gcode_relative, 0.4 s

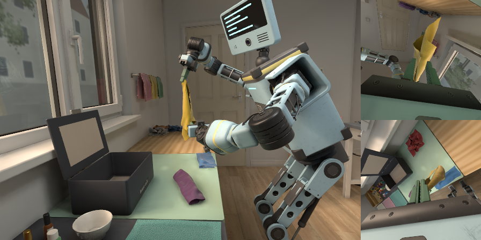R 519 -27 441, 38 19 -91, -40 -85 -34, 2. L 458 86 216, 29 -95 12, 96 29 -1, 27. Base. Camera 396 1146 389, 12 -98 -14, -99 -12 -5

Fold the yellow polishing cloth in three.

T1 G91 G1 X0.0 Y0.0 Z0.0 A0.0 B0.0 C0.0 S0.0
T2 G91 G1 X3.6 Y-19.5 Z7.0 A6.0 B1.5 C7.8 S26.7
